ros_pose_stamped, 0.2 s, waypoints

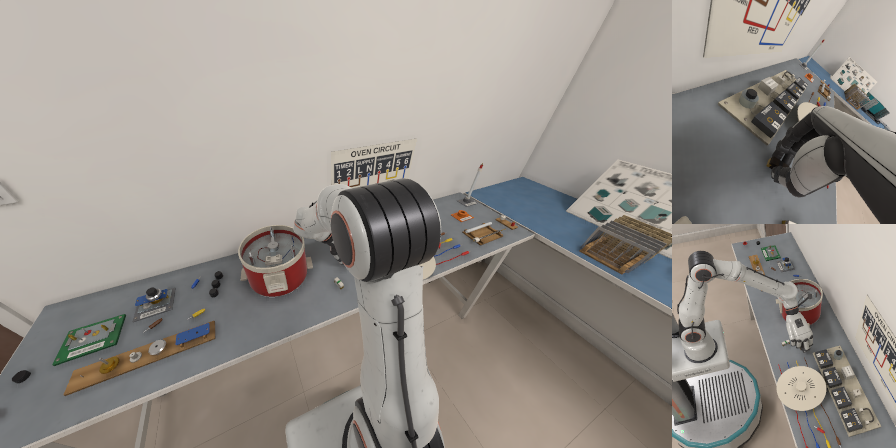R 570 -145 39, 1 -5 -100, 15 -99 5, 8, tips 22 49 176, 34 78 178, 10 78 178, -14 60 79, -31 59 72. Camera 22 123 682, 73 -30 -61, -38 -92 0
pose: {position: {x: 0.5697, y: -0.1453, z: 0.0392}, orientation: {x: 0.997, y: 0.074, z: 0.003, w: 0.025}}
gripper: {position: 0.0077}
thumb: {thumb_x: 0.0221, thumb_y: 0.0493, thumb_z: 0.1762}
index: {index_x: 0.0340, index_y: 0.0781, index_z: 0.1781}
middle: {middle_x: 0.0104, middle_y: 0.0784, middle_z: 0.1781}
ring: {ring_x: -0.0144, ring_y: 0.0603, ring_z: 0.0795}
little: {little_x: -0.0312, little_y: 0.0595, little_z: 0.0720}

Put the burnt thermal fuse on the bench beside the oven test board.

pose: {position: {x: 0.5691, y: -0.1450, z: 0.0261}, orientation: {x: 0.997, y: 0.072, z: -0.001, w: 0.025}}
gripper: {position: 0.0000}
thumb: {thumb_x: 0.0249, thumb_y: 0.0805, thumb_z: 0.1641}
index: {index_x: 0.0304, index_y: 0.0631, index_z: 0.1720}
middle: {middle_x: 0.0081, middle_y: 0.0626, middle_z: 0.1700}
ring: {ring_x: -0.0148, ring_y: 0.0607, ring_z: 0.0791}
little: {little_x: -0.0306, little_y: 0.0594, little_z: 0.0719}
